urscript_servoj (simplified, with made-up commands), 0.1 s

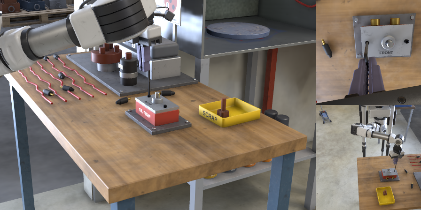R joints 50 109 -82 112 -73 88 52, 692 71 154, 7 1 -100, 19 -98 1, 4. Torso joints 582. Base. Camera 111 -1075 528, 45 82 -36, 88 -48 1
servoj([0.8729, 1.8980, -1.4293, 1.9520, -1.2741, 1.5362, 0.9108])
rq_move(246)
set_torso([0.582])
set_base([0.000, 0.000, 0.0000])

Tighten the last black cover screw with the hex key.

servoj([0.8692, 1.9052, -1.4362, 1.9520, -1.2722, 1.5307, 0.9651])
rq_move(255)
